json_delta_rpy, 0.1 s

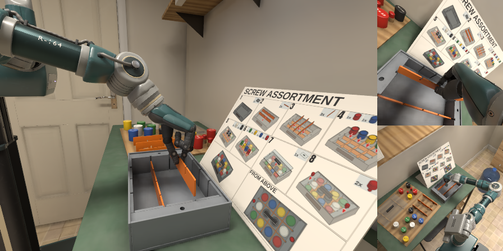R 440 -507 976, 1 -10 -100, 97 -24 4, 0, tips 15 40 125, 16 53 125, 6 45 62, -10 43 56, -22 42 51. Base. Camera 284 -881 1162, 42 88 -25, 91 -42 3

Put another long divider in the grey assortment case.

{"arm": {"position": {"x": -0.2, "y": 1.2, "z": -1.7}, "rotation": {"roll": 0.2, "pitch": -0.2, "yaw": 0.0}, "thumb": {"thumb_x": 0.2, "thumb_y": 1.2, "thumb_z": -1.4}, "index": {"index_x": -0.8, "index_y": 1.0, "index_z": -0.2}}}
